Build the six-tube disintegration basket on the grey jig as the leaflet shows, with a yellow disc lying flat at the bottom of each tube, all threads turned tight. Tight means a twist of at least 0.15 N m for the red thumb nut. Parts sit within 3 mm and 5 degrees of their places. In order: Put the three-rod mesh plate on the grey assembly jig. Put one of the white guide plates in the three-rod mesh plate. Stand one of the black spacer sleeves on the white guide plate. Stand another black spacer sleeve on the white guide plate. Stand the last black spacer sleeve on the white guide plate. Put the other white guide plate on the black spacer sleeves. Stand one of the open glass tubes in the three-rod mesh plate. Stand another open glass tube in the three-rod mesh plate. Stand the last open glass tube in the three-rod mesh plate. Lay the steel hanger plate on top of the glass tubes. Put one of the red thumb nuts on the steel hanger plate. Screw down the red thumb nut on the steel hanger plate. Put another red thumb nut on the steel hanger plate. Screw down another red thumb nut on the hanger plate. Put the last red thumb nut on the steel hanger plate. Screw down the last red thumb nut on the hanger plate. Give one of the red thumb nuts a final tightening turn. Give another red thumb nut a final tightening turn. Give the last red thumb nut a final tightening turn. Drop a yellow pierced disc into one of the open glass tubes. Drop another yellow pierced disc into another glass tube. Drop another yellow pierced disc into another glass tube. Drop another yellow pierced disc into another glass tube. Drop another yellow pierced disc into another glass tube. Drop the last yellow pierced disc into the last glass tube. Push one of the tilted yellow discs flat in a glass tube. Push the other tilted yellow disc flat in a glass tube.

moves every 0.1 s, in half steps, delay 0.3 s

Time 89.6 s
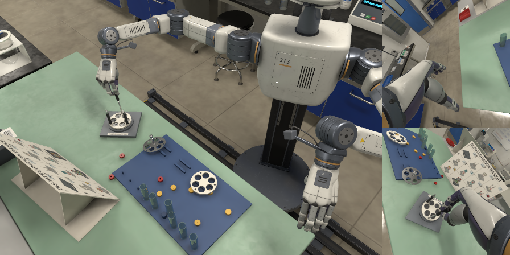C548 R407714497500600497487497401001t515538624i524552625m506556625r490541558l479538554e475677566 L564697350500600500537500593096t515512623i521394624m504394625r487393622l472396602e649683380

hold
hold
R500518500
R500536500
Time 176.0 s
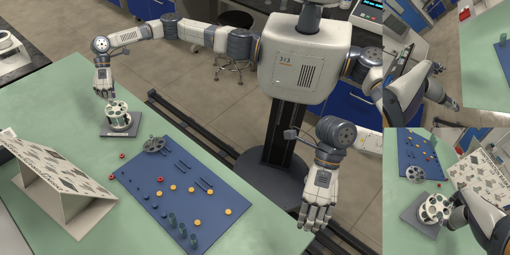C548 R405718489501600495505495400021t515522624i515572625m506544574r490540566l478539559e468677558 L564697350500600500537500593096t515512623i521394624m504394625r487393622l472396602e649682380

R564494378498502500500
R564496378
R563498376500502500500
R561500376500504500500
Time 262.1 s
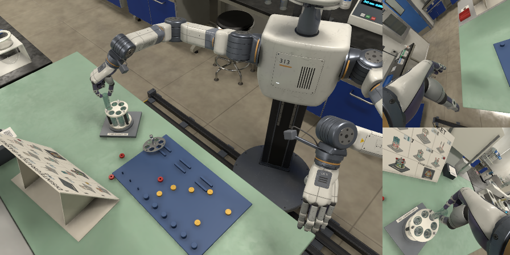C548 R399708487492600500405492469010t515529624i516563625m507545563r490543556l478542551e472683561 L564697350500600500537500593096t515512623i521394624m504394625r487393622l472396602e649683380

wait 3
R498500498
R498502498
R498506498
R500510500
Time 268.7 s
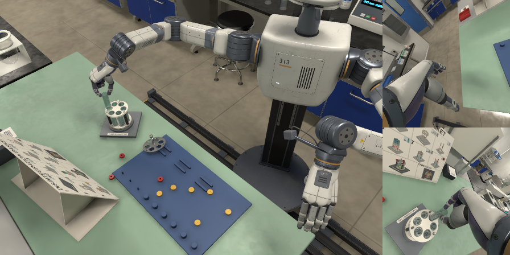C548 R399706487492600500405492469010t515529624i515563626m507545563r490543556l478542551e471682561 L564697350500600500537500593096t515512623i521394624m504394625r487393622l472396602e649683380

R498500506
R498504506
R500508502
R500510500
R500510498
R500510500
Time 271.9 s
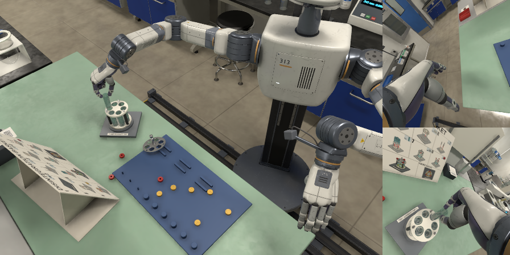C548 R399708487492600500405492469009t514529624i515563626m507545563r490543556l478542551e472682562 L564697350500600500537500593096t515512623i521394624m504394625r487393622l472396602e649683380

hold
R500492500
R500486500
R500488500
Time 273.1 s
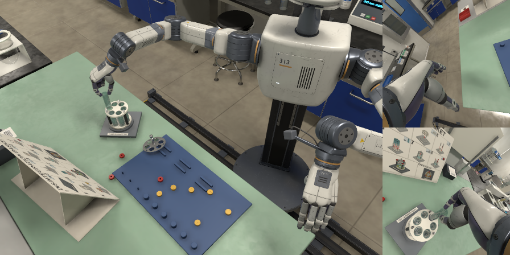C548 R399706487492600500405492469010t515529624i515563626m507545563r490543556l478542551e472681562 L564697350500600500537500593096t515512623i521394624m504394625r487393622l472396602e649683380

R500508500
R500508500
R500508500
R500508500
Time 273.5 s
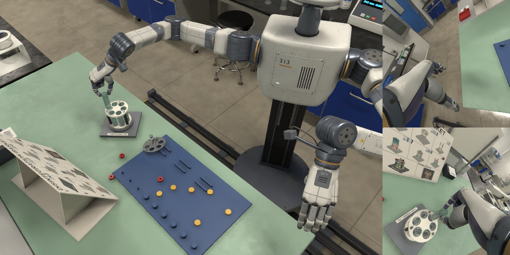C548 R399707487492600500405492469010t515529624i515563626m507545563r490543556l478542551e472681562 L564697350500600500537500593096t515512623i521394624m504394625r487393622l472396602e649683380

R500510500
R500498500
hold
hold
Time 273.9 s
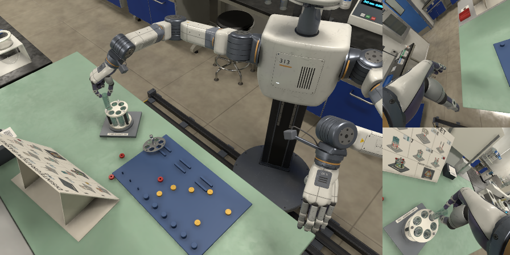C548 R399708487492600500405492469010t515529624i515563626m507545563r490543556l478542551e472681562 L564697350500600500537500593096t515512623i521394624m504394625r487393622l472396602e649683380

hold
hold
hold
R500494500
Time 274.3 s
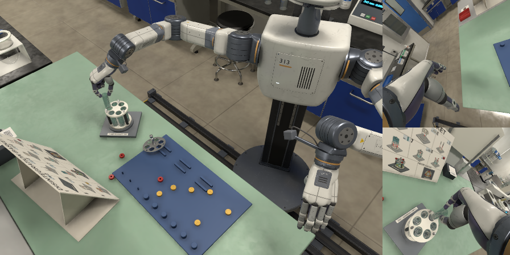C548 R399708487492600500405492469010t515529624i515563625m507545563r490543556l478542551e472681562 L564697350500600500537500593096t515512623i521394624m504394625r487393622l472396602e649683380

R500490500
R500490500
hold
hold
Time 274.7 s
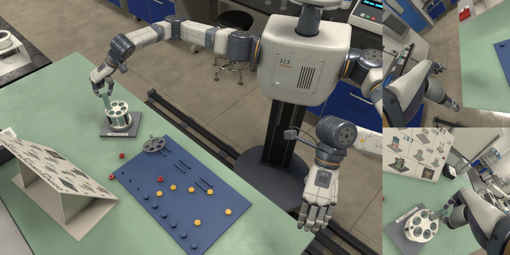C548 R399707487492600500405492469010t515529624i515563626m507545563r490543556l478542551e472681562 L564697350500600500537500593096t515512623i521394624m504394625r487393622l472396602e649683380

hold
R500474500
R502452498
R507444486
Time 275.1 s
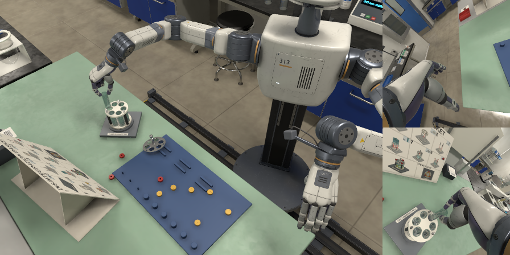C548 R399706487492600500405492469010t515529624i515563626m507545563r490543556l478542551e472681562 L564697350500600500537500593096t515512623i521394624m504394625r487393622l472396602e649683380

R517460471
R534488439
R551516412
R562538392t500513497
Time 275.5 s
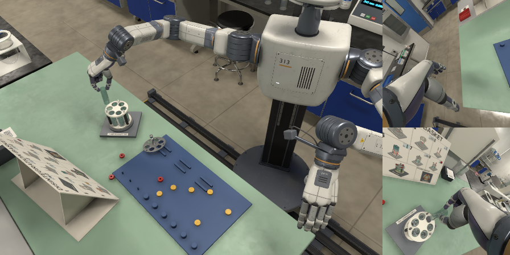C548 R400697485492600500405492469010t515529624i515563626m507545563r490543556l478542551e469680559 L564697350500600500537500593096t515512623i521394624m504394625r487393622l472396602e649683380

R566548388
R568556385
R566560388
R564566390498498498500
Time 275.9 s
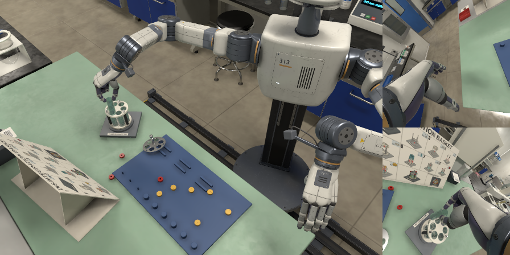C548 R410702469491600500405492469010t515529624i515563626m507545563r490543556l478542551e465677554 L564697350500600500537500593096t515512623i521394624m504394625r487393622l472396602e649683380

R562570392
R556572402
R549572416
R532564447
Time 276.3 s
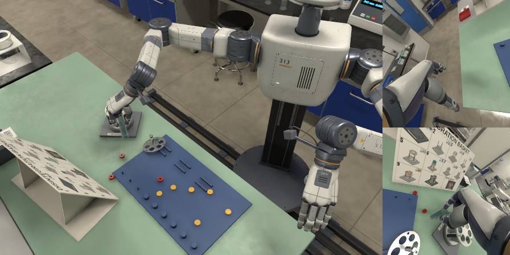C548 R422714447492600499405492469010t515529624i515563626m507545563r490543556l478542551e458673540 L564697350500600500537500593096t515512623i521394624m504394625r487393622l472396602e649683380

R515552475
R504530494
hold
hold
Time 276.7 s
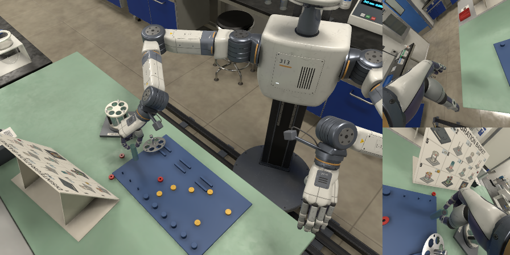C548 R431727433492600499405492469010t514529624i515563626m507545563r490543556l478542551e453673525 L564697350500600500537500593096t515512623i521394624m504394625r487393622l472396602e649683380

hold
R500500500
R500502500
R500506500
R500508500500500498500
R500506500
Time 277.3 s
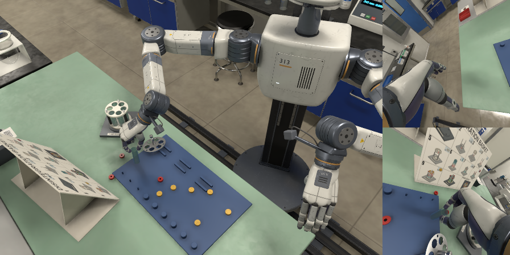C548 R431730432492600499405492469010t514529624i515563626m507545563r490543556l478542551e452673524 L564697350500600500537500593096t515512623i521394624m504394625r487393622l472396602e649683380

R500506500
R500506500
R500506500500500498500
R500506500
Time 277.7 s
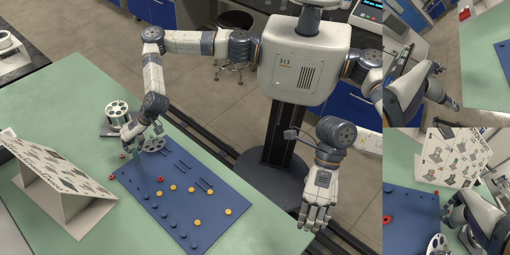C548 R431731432493600499405493469010t514529624i515563626m507545563r490543556l478542551e452673524 L564697350500600500537500593096t515512623i521394624m504394625r487393622l472396602e649683380

R500500500500500500500
hold
R500500500500500500500
hold
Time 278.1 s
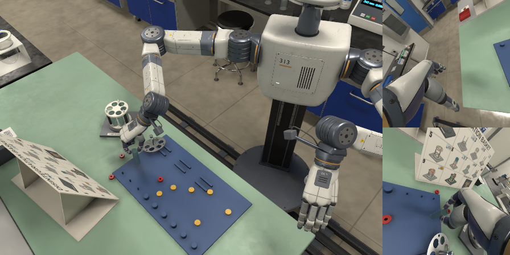C548 R431732432494600499405494469010t514529624i515563625m507545563r490543556l478542551e452674524 L564697350500600500537500593096t515512623i521394624m504394625r487393622l472396602e649683380

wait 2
Rt502513496i502488496
Rt501506499i501494499
Rt500499500i500501500
Rt500497500i500502500
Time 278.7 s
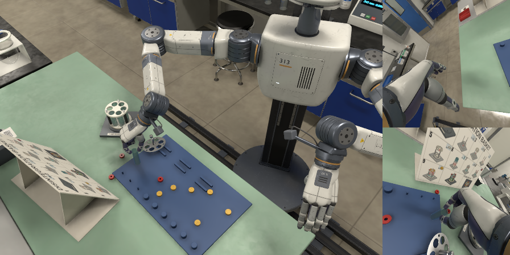C548 R431732432494600499405494469010t514529624i515563626m507545563r490543556l478542551e452674524 L564697350500600500537500593096t515512623i521394624m504394625r487393622l472396602e649683380

Rt500496500i500504500
Rt500490500i500511500m500499503r500499502l500499502
Rt500492500m500497504r500499504l500499503
Rt500495500i500506500m500498507r501497505l501498506
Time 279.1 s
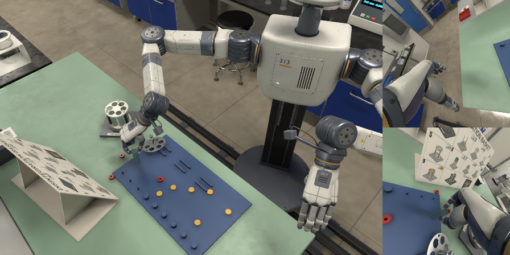C548 R431732432494600499405494469013t515527624i515565626m507545563r490543556l478542551e452674524 L564697350500600500537500593096t515512623i521394624m504394625r487393622l472396602e649683380

Rm500500506r500499506l501499503
Rm500501506l501498503
Rr500501503l501499503
Rm500501503r500500502
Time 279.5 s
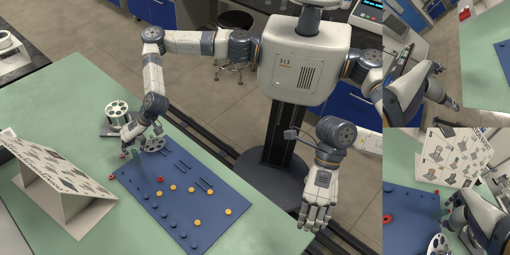C548 R431732432494600499405494469025t514519624i515575626m507542567r490541560l478541554e452674524 L564697350500600500537500593096t515512623i521394624m504394625r487393622l472396602e649683380

Rr500500502l500500502
hold
Rr500500501l500500501
hold
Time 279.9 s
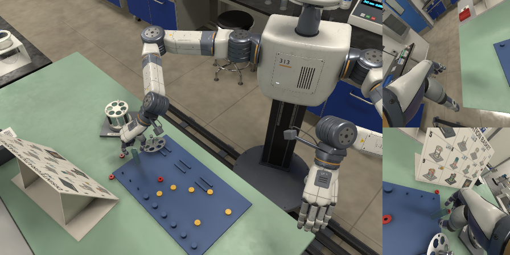C548 R431732432494600499405494469026t514518624i515575626m507544574r490540565l479539559e452674524 L564697350500600500537500593096t515512623i521394624m504394625r487393622l472396602e649683380

R500494500t501501500i500497500
R500474500t501506499i500493499m500500499r500500499l500500499
R498456500t501501500i500498500m499500500r500499500l501500500
R498462500498502498500t500505500i500494499m500500499r500500499
R496482502498502496500t500500501i500501500m500500501r500500501l500500501
hold
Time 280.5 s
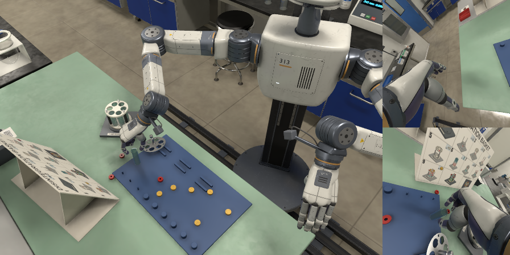C548 R431730432494600499405494469023t515520624i515572626m507544574r490540566l478539559e452673524 L564697350500600500537500593096t515512623i521394624m504394625r487393622l472396602e649683380

Rt500499500
hold
hold
R500502500
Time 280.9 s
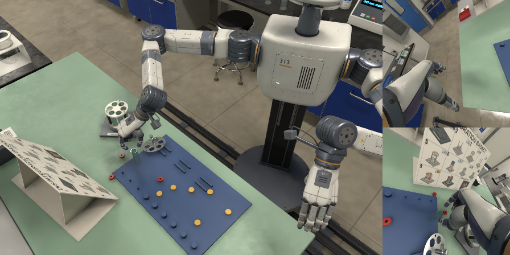C548 R430725432495600498405495470020t515522625i515571625m506544574r490540566l479539560e453673525 L564697350500600500537500593096t515512623i521394624m504394625r487393622l472396602e649683380

R500516500502500500500
R502528502
R502534502
R502530502
R500518500
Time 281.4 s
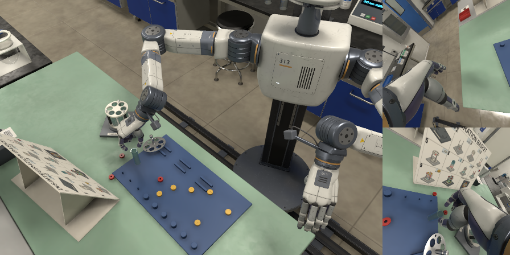C548 R430727432495600498405495470020t515522624i515571625m506544575r490540566l478539560e453673525 L564697350500600500537500593096t515512623i521394624m504394625r487393622l472396602e649683380

hold
hold
hold
Rt500511500i500489500
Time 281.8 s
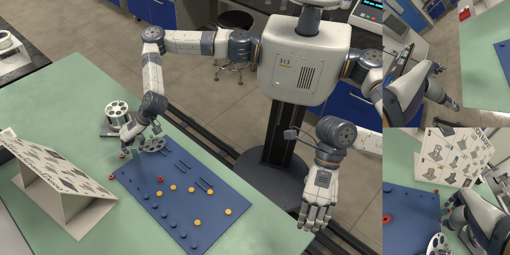C548 R431732433495600499405495470020t515522624i515571625m506544575r490540566l478539560e453674524 L564697350500600500537500593096t515512623i521394624m504394625r487393622l472396602e649683380

Rt500505499i500496499m500500499r500500499l501500499
Rt500504500i500496500l501500500
Rt500501500i500497500
Rt500507499i500492499m500500499r500500499l500500499
Rt501511497i502488497m500500497r500500497l500500497
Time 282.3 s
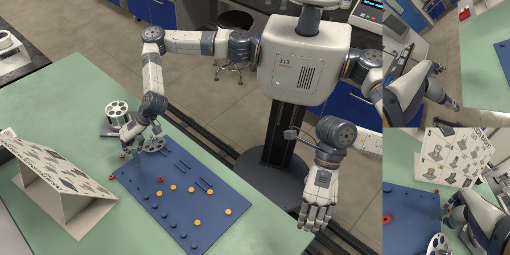C548 R431732433495600499405495470012t515528624i515566625m506544574r490540566l479539559e452674524 L564697350500600500537500593096t515512623i521394624m504394625r487393622l472396602e649683380

Rt501513496i502488496
Rt501514496i502487496m500500497r500500497l501500497
Rm500500497r500500497
Rm500500497l501501498
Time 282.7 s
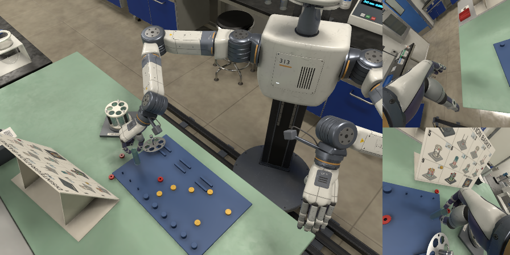C548 R431732433495600499405495470009t515529624i516564625m507544572r490540564l479539558e452674524 L564697350500600500537500593096t515512623i521394624m504394625r487393622l472396602e649683380

Rm500500497r500500497l500500498
R500496500
R500474500m500500497r500501497l500500498
R498448500
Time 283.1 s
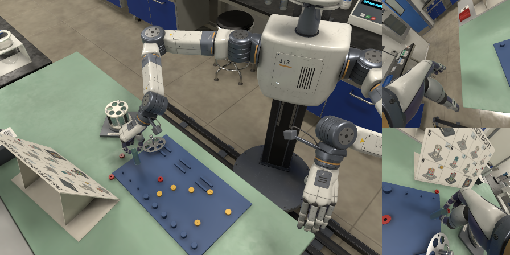C548 R431732433495600499405495470009t515529624i515563625m507544568r490540561l479540555e452674524 L564697350500600500537500593096t515512623i521394624m504394625r487393622l472396602e649683380

R496430508m500500497l500501498
R489426520m500500497r499501499
R472430551
R453432580
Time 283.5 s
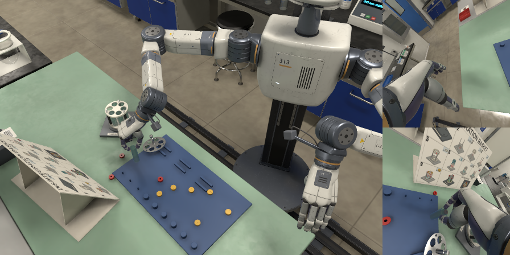C548 R430725433495600499405495470009t515529624i515563625m507544565r490541558l479540553e453673525 L564697350500600500537500593096t515512623i521394624m504394625r487393622l472396602e649683380

R440440606m500501500r500501499l500501499
R432442617
R432450619e543516584
R430456621e543520574
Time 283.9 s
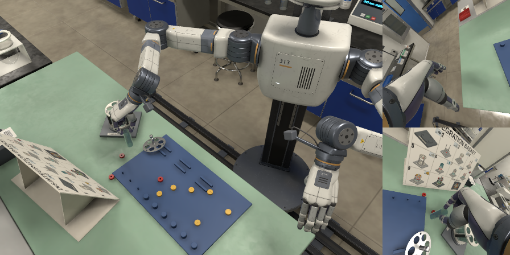C548 R424712444495600499405495470009t515529624i515563625m507544563r490541557l478540552e455672533 L564697350500600500537500593096t515512623i521394624m504394625r487393622l472396602e649683380

R430464623e543522568
R432472619e540516559
R440486604e534516545
R453504582e527508535
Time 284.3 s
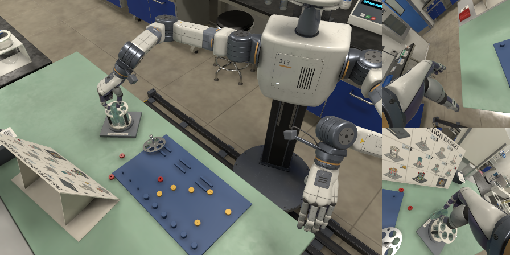C548 R411702467496600499405495470010t515529624i515563625m507545563r490542556l478541551e463675550 L564697350500600500537500593096t515512623i521394624m504394625r487393622l472396602e649683380

R472524547e521508525
R489536520
R498528502
hold
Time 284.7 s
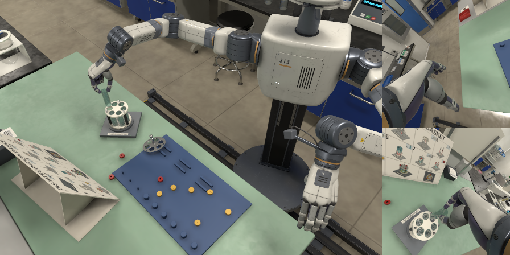C548 R400701486496600498405496469010t515529624i515563625m507545563r490542556l478541551e469678560 L564697350500600500537500593096t515512623i521394624m504394625r487393622l472396602e649683380

hold
hold
hold
R500502500500500502500
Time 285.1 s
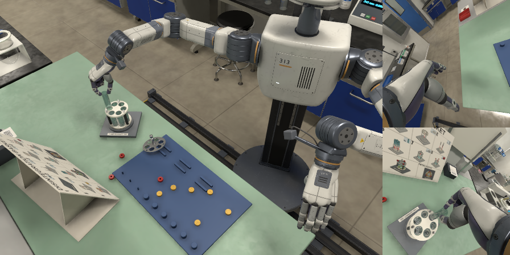C548 R399705487495600499405495470010t515529624i515563625m507545563r490542556l478541551e471678562 L564697350500600500537500593096t515512623i521394624m504394625r487393622l472396602e649683380

R502504500500500504500
R502506500502500506500
R502506500
R500506500
R500506500500500502500
R500508500
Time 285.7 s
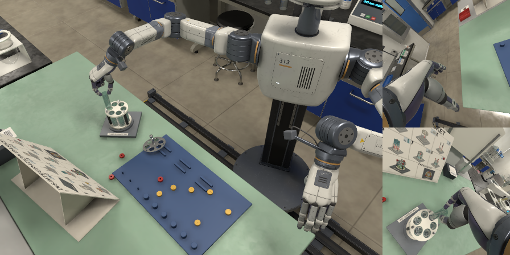C548 R399706487493600499405493470010t515529624i515563625m507545563r490542556l478541551e472678562 L564697350500600500537500593096t515512623i521394624m504394625r487393622l472396602e649683380

R500508500
R500508500
R500508500
R500508500
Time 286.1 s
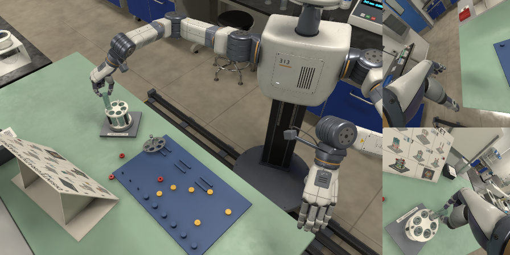C548 R399707487492600500405492470010t515529624i515563625m507545563r490542556l478541551e472678563 L564697350500600500537500593096t515512623i521394624m504394625r487393622l472396602e649683380

R500500500
hold
hold
hold
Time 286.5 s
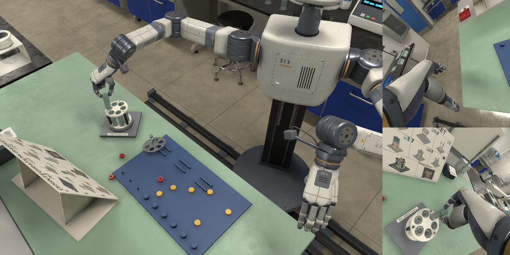C548 R399708487491600500405492470010t515529624i515563625m507545563r490542556l478541551e472678563 L564697350500600500537500593096t515512623i521394624m504394625r487393622l472396602e649683380

hold
hold
hold
R500494500
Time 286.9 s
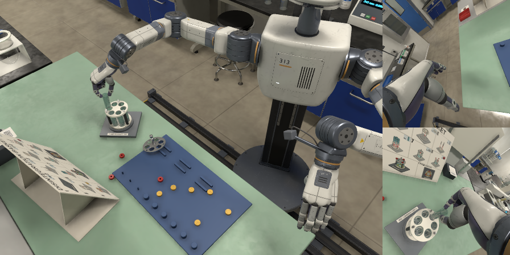C548 R399708487492600500405492470010t515529624i515563625m507545563r490542556l478541551e472678563 L564697350500600500537500593096t515512623i521394624m504394625r487393622l472396602e649683380

R500488500
hold
hold
R500498500
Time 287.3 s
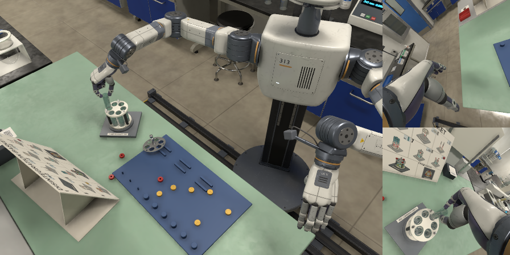C548 R399707487492600500405492470010t515529624i515563625m507545563r490542556l478541551e472678563 L564697350500600500537500593096t515512623i521394624m504394625r487393622l472396602e649683380

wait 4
R500502502
R500506502
R500510500
R500510500
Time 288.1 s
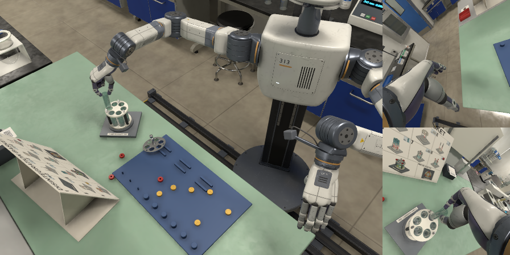C548 R399706487492600500405492470010t515529624i515563625m507545563r490542556l478541551e472678563 L564697350500600500537500593096t515512623i521394624m504394625r487393622l472396602e649683380

R500510500
R500510500
R500500500
hold
